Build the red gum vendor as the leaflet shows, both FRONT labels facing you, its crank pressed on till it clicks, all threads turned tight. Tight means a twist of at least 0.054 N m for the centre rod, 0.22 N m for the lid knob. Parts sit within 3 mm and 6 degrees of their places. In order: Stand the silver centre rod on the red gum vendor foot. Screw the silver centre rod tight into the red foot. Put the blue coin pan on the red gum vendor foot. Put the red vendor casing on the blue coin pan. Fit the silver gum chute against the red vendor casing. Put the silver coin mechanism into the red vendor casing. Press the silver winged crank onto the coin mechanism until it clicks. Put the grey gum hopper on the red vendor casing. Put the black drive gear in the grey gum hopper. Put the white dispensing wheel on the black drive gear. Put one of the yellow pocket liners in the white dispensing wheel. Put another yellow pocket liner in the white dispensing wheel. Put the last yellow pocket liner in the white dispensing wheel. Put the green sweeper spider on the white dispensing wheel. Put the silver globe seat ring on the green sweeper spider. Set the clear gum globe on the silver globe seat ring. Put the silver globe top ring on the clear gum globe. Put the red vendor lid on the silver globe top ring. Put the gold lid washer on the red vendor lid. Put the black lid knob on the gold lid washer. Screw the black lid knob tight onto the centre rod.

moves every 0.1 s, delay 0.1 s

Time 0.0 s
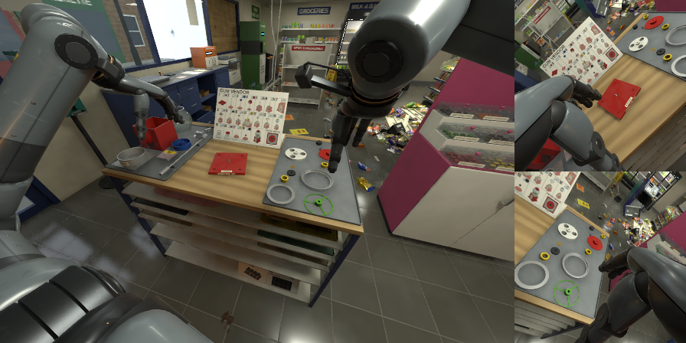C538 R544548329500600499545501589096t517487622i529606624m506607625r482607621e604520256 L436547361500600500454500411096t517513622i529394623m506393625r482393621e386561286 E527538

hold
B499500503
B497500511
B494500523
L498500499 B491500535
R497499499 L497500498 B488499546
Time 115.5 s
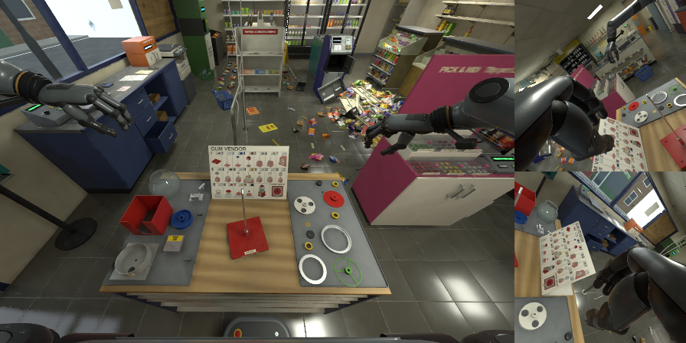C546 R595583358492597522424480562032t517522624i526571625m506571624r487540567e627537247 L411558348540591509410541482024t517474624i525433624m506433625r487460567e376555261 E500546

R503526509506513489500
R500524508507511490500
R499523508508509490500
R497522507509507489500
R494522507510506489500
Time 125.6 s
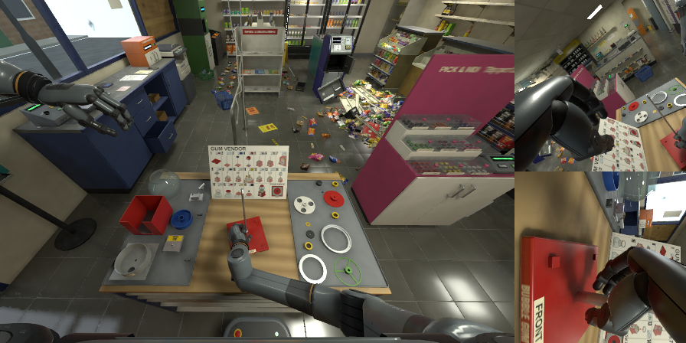C546 R487688335546571554424500565033t517522623i526570624m506573624r487540561e559621258 L411558348540591509410541482024t517474624i525433624m506433625r487460567e376555261 E500546

R499500500i500499501r500500503
R499500500i500496501m500498500r500500503
R498497498r500500505 L500500500
R496493494r500500503
R492486490r500500501e501500498 L501499500
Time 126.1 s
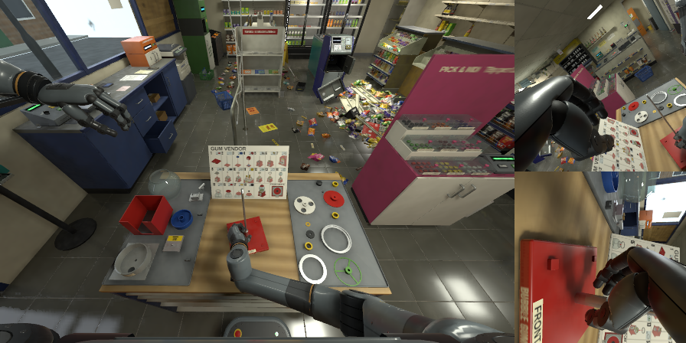C546 R486687334546571554424500565033t517522624i526572625m506571625r487540567e559621258 L411558347540591509410541482024t517474624i525433624m506433625r487460567e376555261 E500546

R489480486e500500497
R487473485e499501494
R487470485e498502493
R491475488e498502495
R494482492
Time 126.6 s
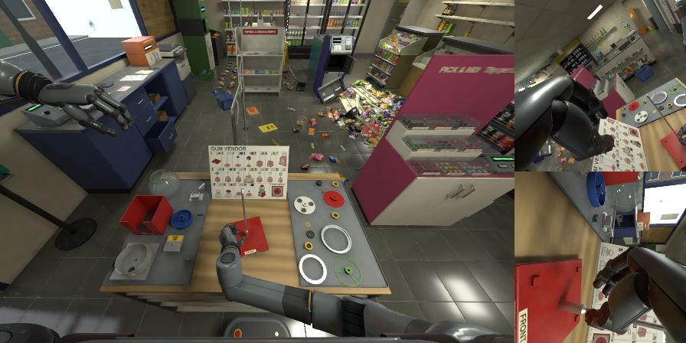C546 R480674327546571554424500565033t517522624i526571625m506571625r487540567e559622255 L411558348540591509410541482024t517474624i525433624m506433625r487460567e376555261 E500546

R497491497
hold
hold
R505501498499501500500 L500502500499499500500
R511503496498502499500 L500504500498497501500t500503500i500497500m500497500
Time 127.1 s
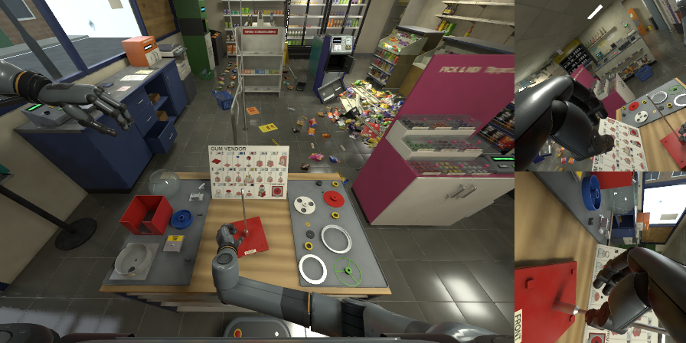C546 R479671326546571554424500565033t517522624i526571625m506571625r487540567e558622254 L411558348540591509410541482024t517474624i525433624m506433625r487460567e376555261 E500546

R520507493495504498500 L500507500495494501500t500506500i501494500m500494500
R529510489493506497500 L500510501493492502500
R538513485491507496500 L501514502491490502500
R546516483490509495500 L501516502490488503500
R547516483489509495500e522499485 L500517502489487503500
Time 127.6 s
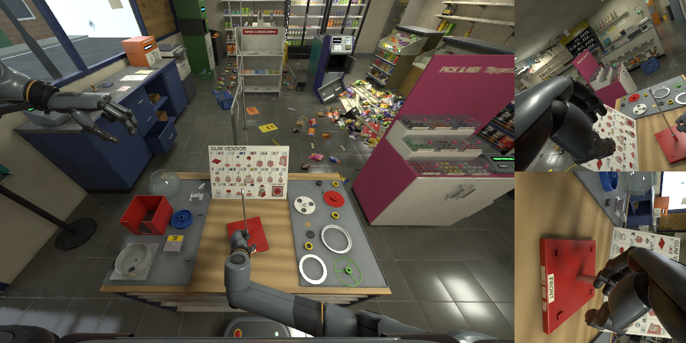C546 R495676319555574540431513571033t517522624i526571625m506571625r487540567e565623249 L411564348536593502413534464036t517479624i526427624m506427625r487460567e376554258 E500546

R546515482489509495500 L500517502489486503500
R547512481489509496500 L499518502489486503500e497490492
R546510479489508497500e511498489 L499518502490487503500e498490493
R546508478488508498500 L500518502490486503500
R548506477488508499500 L500519502490485503500
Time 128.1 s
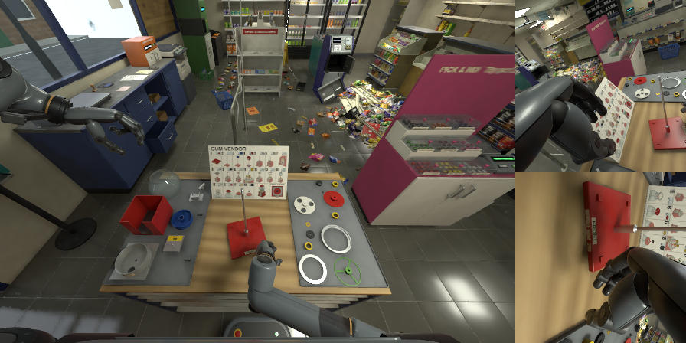C546 R521683308564575514445533577033t517522624i526571625m506571625r487540567e577622239 L410574349531595491424519437036t517479623i526427624m506427625r487460567e374550254 E500546

R549503478488508500500 L500519502491485503500
R550501481488509501500 L499518502491485503500
R550498487487509502500 L499519502491485503500
R550494492487508504500e528483490 L499520503491485503500
R550488497487508506500 L499520503491485503500
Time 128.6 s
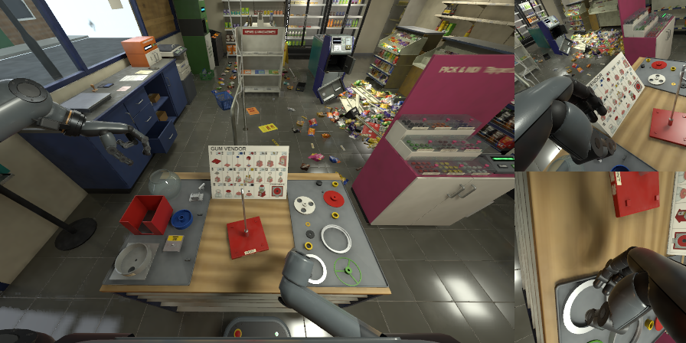C546 R548684297562577486455550575033t517522624i526571625m506571625r487540567e591616228 L410585350530594482445501416036t517479623i526427624m506427625r487460567e374547252 E500546

R549484501487508508500 L500519503492485503500
R545478504489506511500 L500520502493485503500
R542472506490505513500 L499521502493484503500
R538467507492504515500 L499521501493484503500
R534461510494502516500 L499521502493484503500
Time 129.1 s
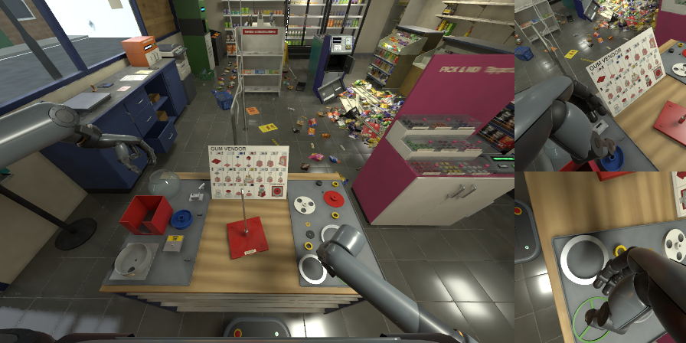C546 R573672297543582463453556568033t517522624i526571625m506571625r487540567e607604224 L409597351532592476473485405036t517479623i526427624m506427625r487460567e374546251 E500546

R528456511496500517500 L499522502494484504500
R524452511498499518500 L499523502495484504500
R520450512501498517500 L499522502496483504500
R516450512503496517500 L500522501496483504500
R512451513504495516500 L499522501496484504500
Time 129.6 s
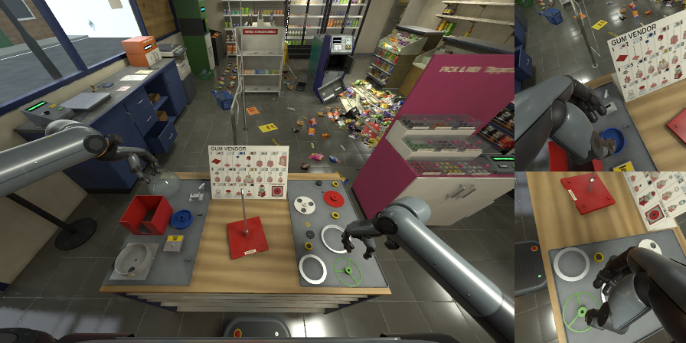C546 R586646303515591462435539566033t517522624i526571625m506571625r487540567e616592221 L409609352533591476505473404036t517479623i526427624m506427625r487460567e374548252 E500546

R511450515505495515500e501500508 L499523501497484504500
R509452518505495514500 L499525502497483504500
R507453521506494513500 L499526502498482505500
R505453525507493512500 L500526502499483505500
R505453528508493511500 L500527501500483505500
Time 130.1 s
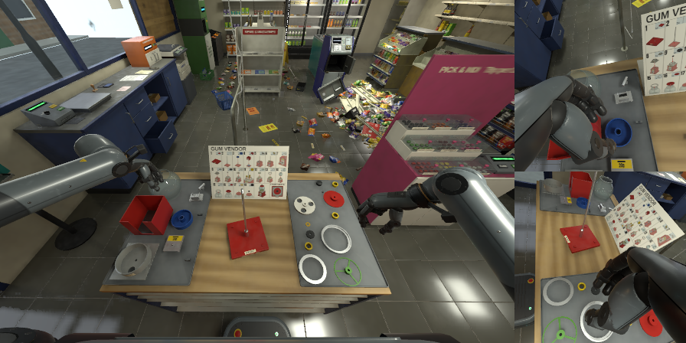C546 R590619313494596473421512560033t517522624i526571625m506571625r487540567e618591226 L408622353532593482538470412036t517479623i526427624m506427625r487460567e374554254 E500546

R504454529508493510500 L499527501501483505500
R503456528508493510500 L499528501501483505500
R502456527509493509500 L499529501502483505500
R502455526510492509500 L500529501503483505500e505520505
R501454524510491508500 L500530501505484506500
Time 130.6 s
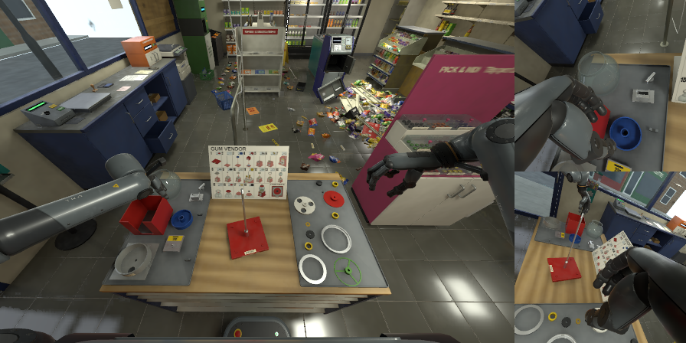C546 R591594329479597488413487548033t517522624i526571625m506571625r487540567e619588244 L408638354528596494567476429036t517479624i526427624m506427625r487460567e376565256 E500546

R500454523511491508500e505477527 L500531501506485506500
R500453522512491508500e504475527 L500532500507485505500
R500452522512491507500e498480531 L499533500508485505500
R499458519510492506500e495484530 L499535501509486505500
R499466516509493506500e498482521 L500537501511486504500
